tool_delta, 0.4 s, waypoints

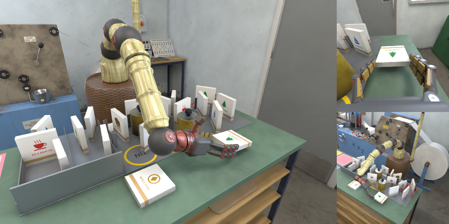R 203 404 584, 79 35 50, 53 0 -85, 103. Base. Camera 456, 0 43 90, 100 -1 0

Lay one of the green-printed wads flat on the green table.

R476501508499503501529
